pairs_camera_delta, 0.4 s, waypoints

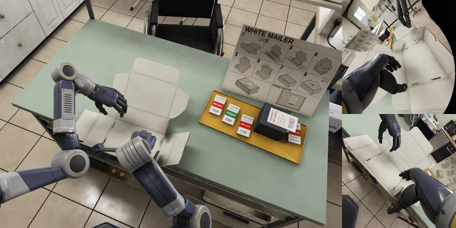R -108 135 801, -6 62 78, 6 -78 63, 96, tips 15 -12 123, 21 106 124, 4 106 125, -13 107 122, -28 104 103. L -229 -3 951, 9 54 83, -99 -7 15, 53, tips 15 -13 125, 21 -81 125, 4 -81 125, -12 -81 122, -28 -83 109. Base. Camera 1753, 4 -54 -84

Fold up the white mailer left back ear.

R: position x=-35 y=-15 z=+40 rotation rx=-15.4 ry=+1.9 rz=+5.7 thumb thumb_x=+0 thumb_y=+0 thumb_z=+1 index index_x=+0 index_y=+0 index_z=+0 middle middle_x=+0 middle_y=+0 middle_z=+0 ring ring_x=+0 ring_y=+0 ring_z=+0 little little_x=+0 little_y=+1 little_z=+0 | L: position x=-71 y=-47 z=+31 rotation rx=-0.4 ry=-2.0 rz=-11.0 grip=+1 thumb thumb_x=+0 thumb_y=+0 thumb_z=+0 index index_x=+0 index_y=+0 index_z=+0 middle middle_x=+0 middle_y=+0 middle_z=+0 ring ring_x=+0 ring_y=+0 ring_z=+0 | base forward=+0 left=+0 turn_left=+0.0
